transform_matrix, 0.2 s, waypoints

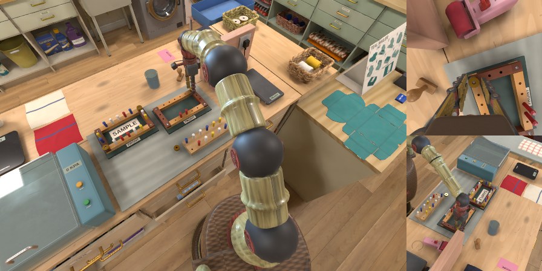R 802 67 64, 0 0 -100, -99 -13 0, 37. Camera 47 178 838, 49 -11 -86, -22 -97 0
matrix: 0.134 -0.991 0.001 0.802 -0.991 -0.134 -0.002 0.067 0.003 -0.001 -1.000 0.064; gripper: 0.037

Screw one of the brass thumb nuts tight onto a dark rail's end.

matrix: 0.596 -0.803 0.001 0.802 -0.803 -0.596 0.006 0.067 -0.004 -0.005 -1.000 0.064
